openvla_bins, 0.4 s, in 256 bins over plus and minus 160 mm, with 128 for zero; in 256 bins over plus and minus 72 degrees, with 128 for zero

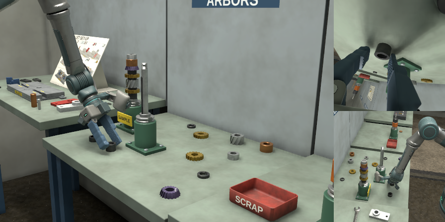R -175 105 1339, 53 83 -14, 53 -21 82, 49. Base. Camera 473, 0 -97 -26

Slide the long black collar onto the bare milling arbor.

127 129 128 128 128 128 137 128 128 128
